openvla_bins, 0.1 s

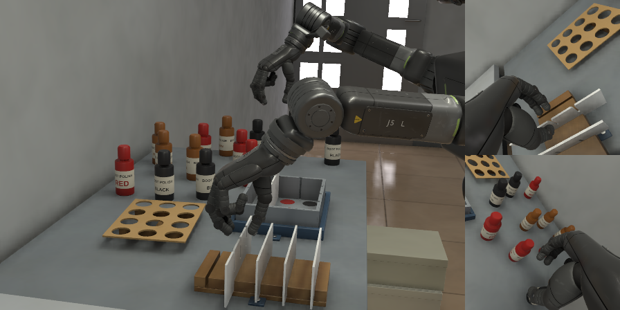R 106 -143 1528, -2 97 26, -96 6 -29, 44, tips 15 17 124, 23 76 125, 6 76 125, -10 40 66, -21 39 60. L 13 109 933, -2 96 27, 98 7 -20, 22, tips 14 -29 124, 23 -65 126, 6 -65 126, -10 -40 66, -21 -39 60. Base. Camera 1243, 2 -97 -26

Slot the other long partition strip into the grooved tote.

128 128 128 128 128 128 117 128 128 128 128 128 128 128 128 128 128 128 128 128 128 128 128 128 128 128 128 128 60 128 128 128 128 128 128 128 128 128 128 128 128 128 128 128 128 128 128
